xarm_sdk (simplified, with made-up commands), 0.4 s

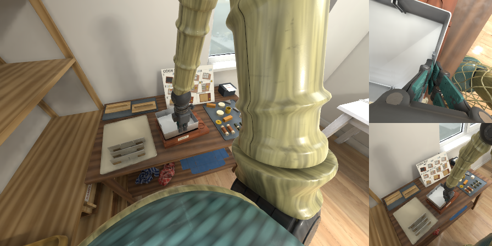R 521 -288 123, 6 -5 -100, -99 14 -7, 3. Head -33 46. Camera 119 -44 650, 59 -38 -72, -54 -84 0
arm.set_servo_cartesian([521.4, -287.6, 122.5, -176.1, -2.4, -98.1])
arm.set_gripper_position(22)
head.move(-32.7, 45.7)

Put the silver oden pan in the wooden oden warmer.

arm.set_servo_cartesian([518.5, -285.3, 121.0, -175.4, -2.1, -98.1])
arm.set_gripper_position(2)
head.move(-32.5, 45.7)
